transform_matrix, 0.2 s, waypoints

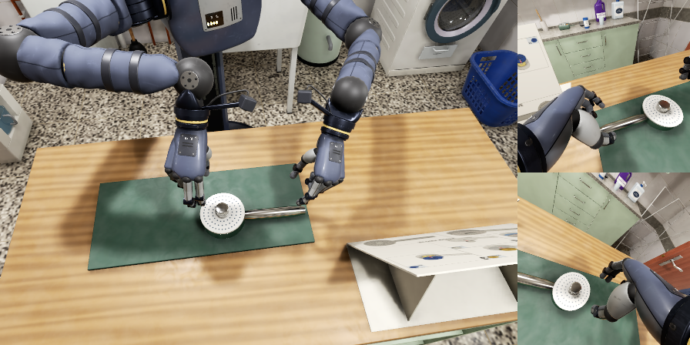R 559 -270 151, 0 1 -100, 79 -62 0, 56, tips 14 11 124, 24 82 125, 6 82 125, -10 40 62, -21 39 57. L 647 -83 120, -18 -46 -87, -93 36 0, 35, tips 14 -13 124, 15 -82 126, 6 -44 72, -10 -40 62, -21 -39 57. Camera 920 -353 747, -47 29 -84, 50 87 2
right matrix: 0.615 0.788 0.003 0.559 0.788 -0.615 0.005 -0.270 0.006 -0.001 -1.000 0.151; gripper: 0.056; thumb: 0.014 0.011 0.124; index: 0.024 0.082 0.125; middle: 0.006 0.082 0.125; ring: -0.010 0.040 0.062; little: -0.021 0.039 0.057
left matrix: -0.315 -0.932 -0.177 0.647 -0.810 0.361 -0.462 -0.083 0.495 -0.002 -0.869 0.120; gripper: 0.035; thumb: 0.014 -0.013 0.124; index: 0.015 -0.082 0.126; middle: 0.006 -0.044 0.072; ring: -0.010 -0.040 0.062; little: -0.021 -0.039 0.057

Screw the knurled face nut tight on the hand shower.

right matrix: 0.616 0.788 -0.001 0.532 0.788 -0.616 0.004 -0.292 0.002 -0.003 -1.000 0.174; gripper: 0.055; thumb: 0.015 0.011 0.124; index: 0.025 0.082 0.126; ring: -0.009 0.040 0.064; little: -0.021 0.040 0.058
left matrix: -0.315 -0.932 -0.179 0.623 -0.810 0.362 -0.460 -0.063 0.494 0.000 -0.870 0.155; gripper: 0.036; thumb: 0.015 -0.012 0.124; middle: 0.006 -0.043 0.073; ring: -0.010 -0.039 0.064; little: -0.021 -0.039 0.059
